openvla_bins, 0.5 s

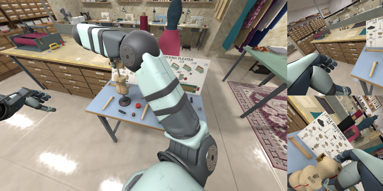R -158 -184 564, 1 69 72, 27 -70 66, 42, tips 12 12 105, 20 66 105, 5 66 105, -9 36 46. L -353 29 358, 22 34 91, 69 60 -40, 58, tips 13 -4 104, 18 -75 105, 3 -75 106, -11 -75 102. Base. Head -44 46. Camera 617, 0 -70 -72

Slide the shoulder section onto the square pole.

128 134 135 128 128 128 85 128 128 128 128 128 128 128 128 128 128 128 128 128 128 128 128 128 128 185 128 128 128 128 128 128 128 128 128 128 128 128 128 128 128 128 128
